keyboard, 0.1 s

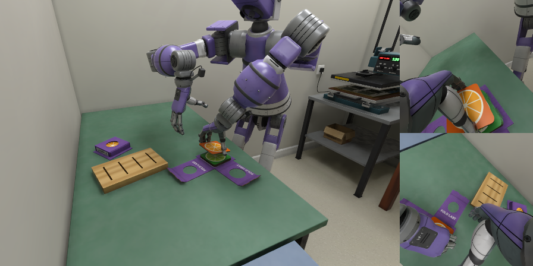R -22 320 782, 49 81 33, -66 59 -47, 96, tips 15 -23 117, 21 117 118, 4 117 119, -13 118 115. L 61 434 770, 3 100 5, 60 2 -80, 92, tips 14 10 124, 21 -97 125, 4 -99 125, -12 -98 121. Base. Camera 491, 0 44 90, 100 0 0

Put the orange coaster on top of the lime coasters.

R> d1 f1 L> d1 f1 l1 x15
